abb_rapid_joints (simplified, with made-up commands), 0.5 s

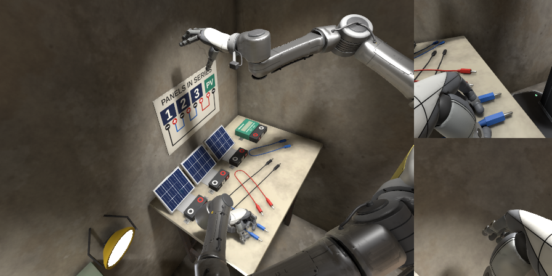R joints 113 29 -88 82 27 -54 89, 787 163 594, 73 17 -66, 61 28 74, 104, tips 9 -10 133, 25 112 135, 7 113 135, -11 113 131. L joints 33 72 -57 112 115 -60 -42, 401 283 7, -47 -8 -88, -18 98 0, 14, tips 16 -30 122, 18 -72 124, 7 -47 80, -11 -44 71. Torso joints 740. Base. Camera 124 628 915, 61 -43 -66, -64 -76 -10
T_ROB_R: MoveAbsJ [112.6,29.2,-87.6,81.8,27.3,-54.1,89.0], v10, fine, tool0;
T_ROB_R: g_MoveTo 103.7;
T_ROB_R: Set_thumb [8.8,-10.0,133.1];
T_ROB_R: Set_index [24.9,112.3,134.9];
T_ROB_R: Set_middle [6.5,112.7,135.3];
T_ROB_R: Set_ring [-11.4,113.1,131.3];
T_ROB_L: MoveAbsJ [33.3,71.6,-56.8,112.4,115.1,-60.3,-42.0], v10, fine, tool0;
T_ROB_L: g_MoveTo 13.5;
T_ROB_L: Set_thumb [16.3,-30.0,121.8];
T_ROB_L: Set_index [17.6,-72.1,123.9];
T_ROB_L: Set_middle [6.6,-47.2,80.3];
T_ROB_L: Set_ring [-10.9,-43.6,71.1];
Set_torso [740.0];
Set_base [0.0,0.0,0.0];

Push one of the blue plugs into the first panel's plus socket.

T_ROB_R: MoveAbsJ [112.6,29.1,-87.6,81.6,27.4,-54.0,89.0], v10, fine, tool0;
T_ROB_R: Set_thumb [8.8,-9.9,133.1];
T_ROB_R: Set_index [24.9,112.2,134.9];
T_ROB_R: Set_ring [-11.4,113.0,131.4];
T_ROB_L: MoveAbsJ [31.4,72.3,-57.3,114.9,113.5,-58.1,-41.5], v40, fine, tool0;
T_ROB_L: g_MoveTo 14.1;
T_ROB_L: Set_thumb [16.5,-29.7,121.9];
T_ROB_L: Set_index [17.9,-71.4,123.1];
T_ROB_L: Set_middle [6.5,-47.7,80.0];
T_ROB_L: Set_ring [-10.2,-43.5,70.6];
